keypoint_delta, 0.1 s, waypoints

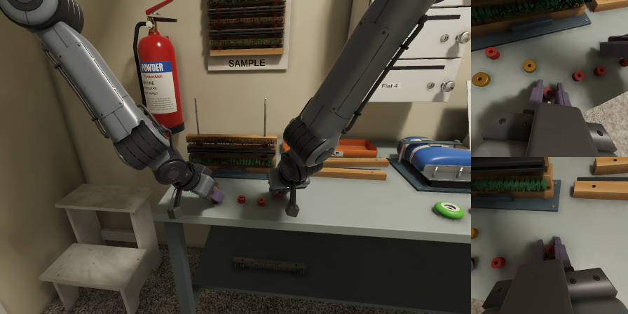R 116 381 604, -8 74 66, 99 0 12, 22. L -68 381 580, 41 74 53, 79 0 -61, 27. Base. Camera 402, -1 41 91, 100 3 0

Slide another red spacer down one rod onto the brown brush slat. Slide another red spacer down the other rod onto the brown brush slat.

R500499500510501500490501498 L500500500488500509512500491 B500500500
